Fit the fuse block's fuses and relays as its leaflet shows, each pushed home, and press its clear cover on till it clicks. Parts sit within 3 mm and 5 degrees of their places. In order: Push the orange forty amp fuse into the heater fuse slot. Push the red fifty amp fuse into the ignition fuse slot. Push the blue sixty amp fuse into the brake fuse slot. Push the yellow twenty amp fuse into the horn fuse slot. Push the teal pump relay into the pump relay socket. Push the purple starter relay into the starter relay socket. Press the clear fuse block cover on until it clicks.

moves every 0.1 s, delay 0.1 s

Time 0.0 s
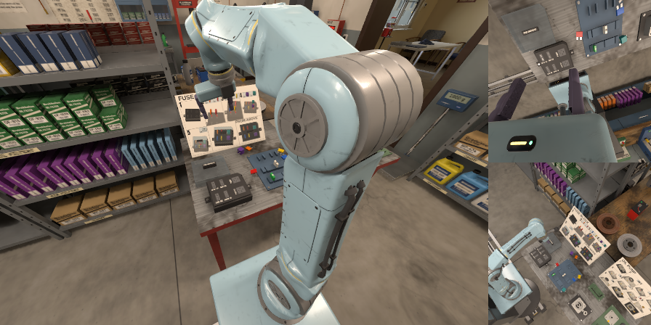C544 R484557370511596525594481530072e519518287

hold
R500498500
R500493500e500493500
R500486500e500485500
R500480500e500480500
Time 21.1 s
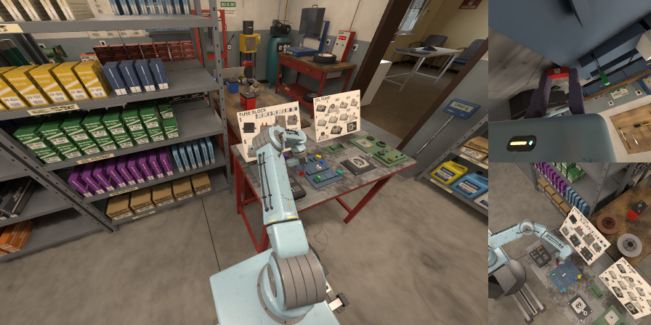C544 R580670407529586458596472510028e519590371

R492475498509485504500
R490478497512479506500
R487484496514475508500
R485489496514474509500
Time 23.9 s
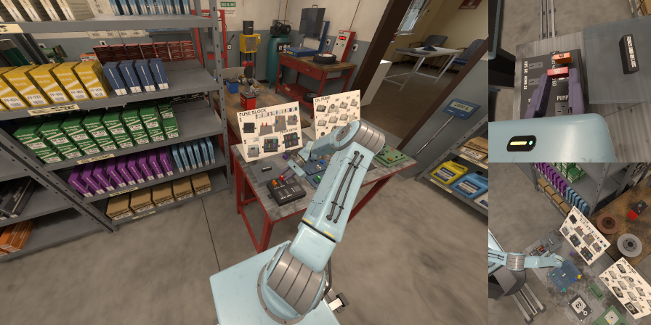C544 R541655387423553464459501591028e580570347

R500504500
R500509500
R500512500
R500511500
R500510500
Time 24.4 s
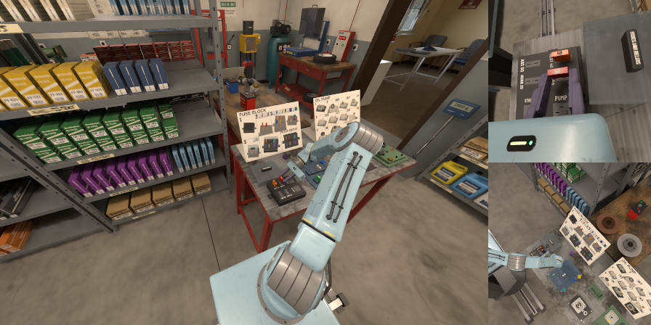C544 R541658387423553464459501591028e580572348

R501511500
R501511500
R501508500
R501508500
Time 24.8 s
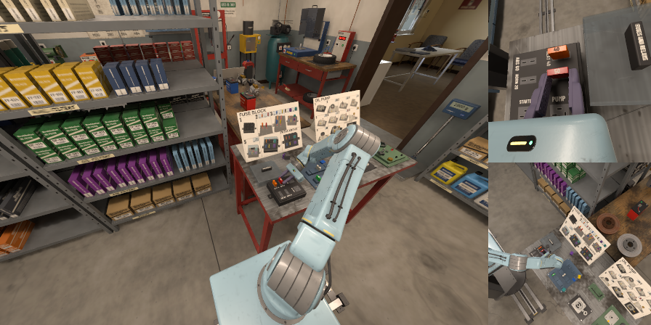C544 R541661387422552464459502591028e581575349

R501506500
R501507500
R501508500501500499500
hold
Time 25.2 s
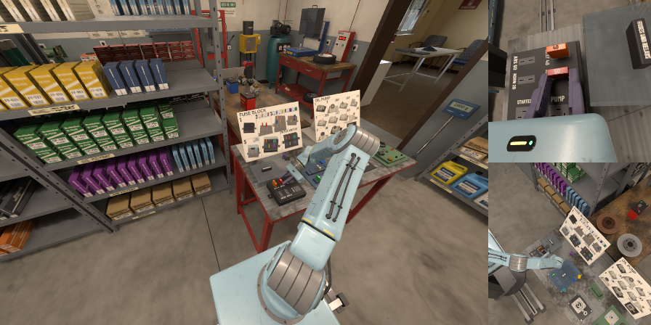C544 R541662387422552465459501591028e581576350

hold
hold
R500500501501500499500
R500500500501499499512
R500499502501499499500
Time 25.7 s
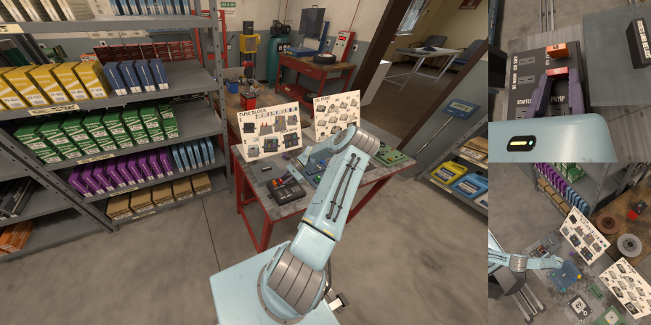C544 R541662387422552465460501591028e581576349

R500499503501500499500
R499499503
R498499502
hold
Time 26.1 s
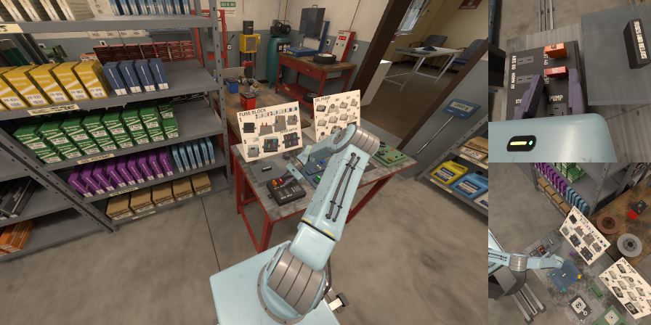C544 R541662388423553465459501591040e580575349

hold
hold
R504494502500499499500
R508487504501498498500
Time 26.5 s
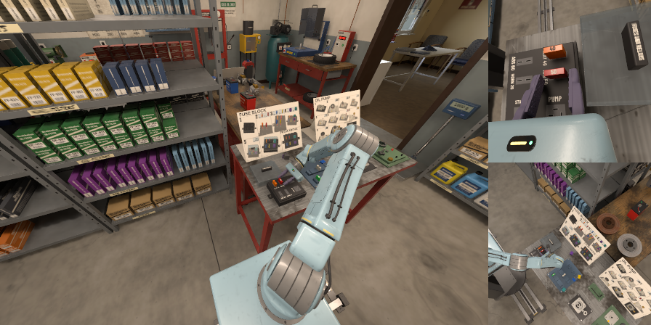C544 R541661388423553465459501591040e580575349

R518483507503493495500
R529483511505486491500
R536487515508480487500
R539491517510477485497
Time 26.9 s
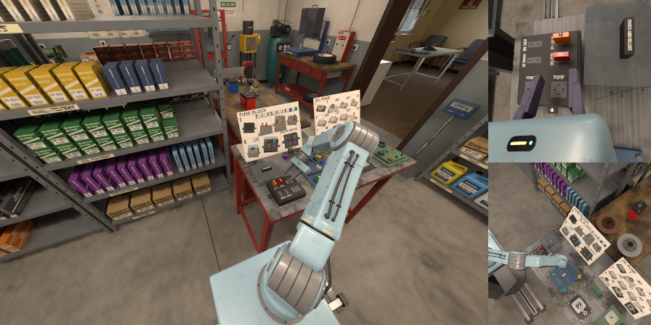C544 R551654392435563458446500584040e578572349

R540495518512476486497
R542498519514475486500
R541500519515475487500
R539501519516475489500
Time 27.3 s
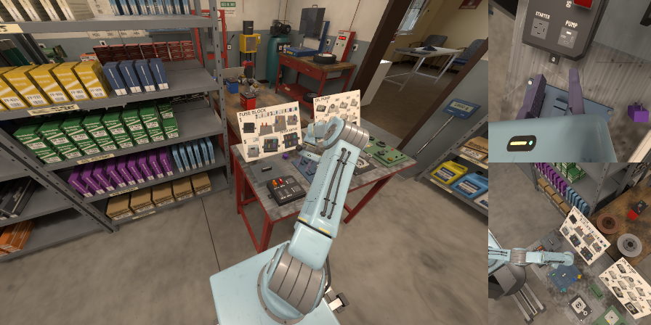C544 R568652400466582454419500559037e573572352

R539502520518474491500e503497497
R539502521518474492500e508497494
R539502521519475494500
R539503522520474496500
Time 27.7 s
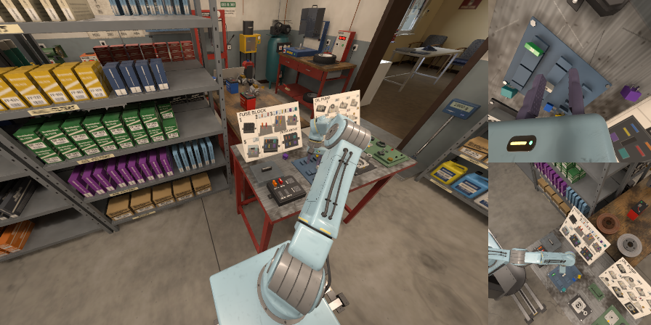C544 R585653409492595470403500524037e574572352

R536504522520475498500
R535505522520475500500
R535506522520475502500
R534507521519475503500
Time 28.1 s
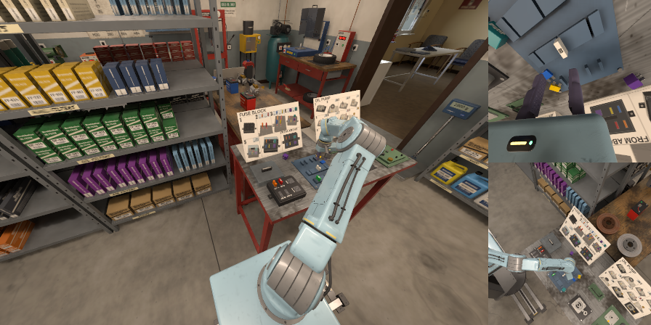C544 R601655419500600497401500486037e582573347

R530510519517478504500
R524512516515482505500
R515513511510488504500
R507512506505494502500
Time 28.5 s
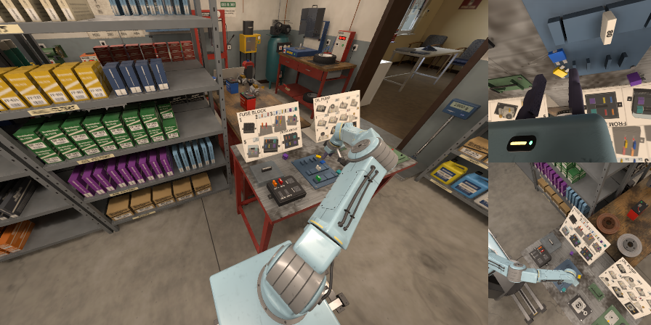C544 R611658426492598518409500460037e593582342

R502508503
hold
hold
hold
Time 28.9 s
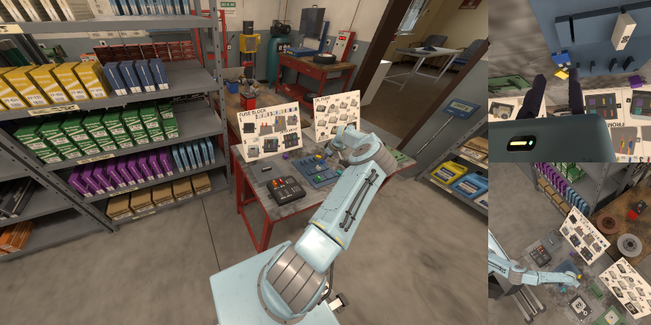C544 R613662428489597521411500455037e596586342

R498509501500498500500e504509500
R496518503500496501500e503515503
R497520503500497501500e502515505
R498516503
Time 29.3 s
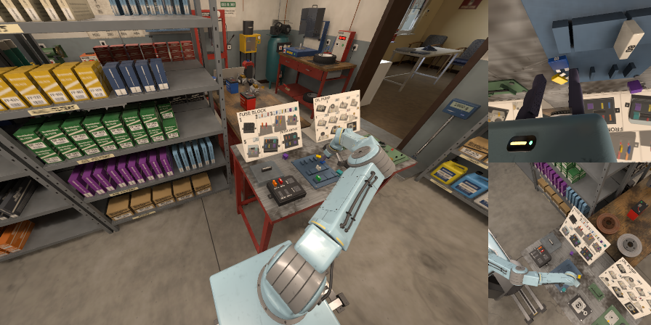C544 R612666428488597521412500452037e596589343

R498514501
R499511501
R499507501
R500504501
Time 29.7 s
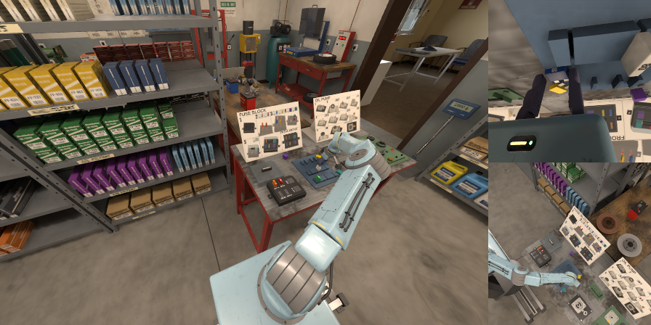C544 R612672429488597521413500451037e597593344

hold
R500501500
R500501500500499500463
hold
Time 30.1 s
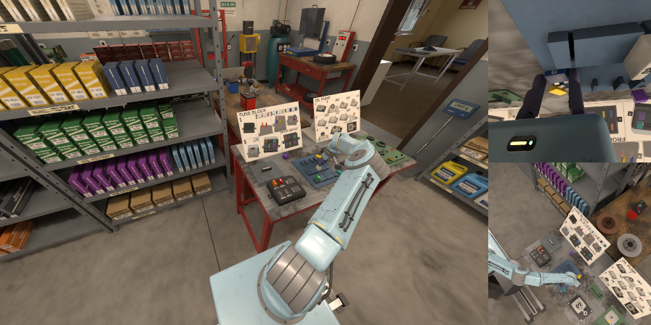C544 R611673429488597521413500451037e597594345

hold
hold
hold
hold
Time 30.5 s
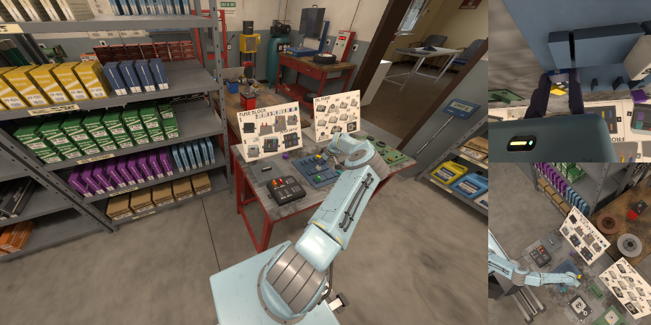C544 R612672429488597521413500451028e597594345

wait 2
R500493500
R498485498499499499500
R491475491495495497500
R482471482491490494500
